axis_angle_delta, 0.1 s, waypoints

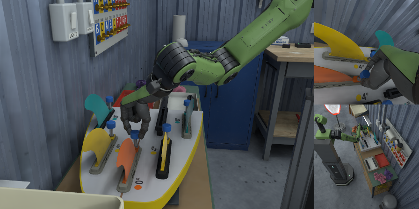R 465 -528 158, 0 0 -100, -16 -99 0, 10, tips 14 30 124, 15 66 125, 7 44 70, -10 42 62. Base. Camera 1016 -198 485, -84 -41 -36, -44 90 1

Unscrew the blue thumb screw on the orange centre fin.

position: 0.0 -0.1 0.0; rotation: -0.78 0.31 -0.54 0.1; gripper: 0.0; thumb: -0.5 1.3 -0.2; index: 0.7 -1.2 -0.3; middle: 0.0 0.0 -0.1; ring: 0.0 0.0 0.0
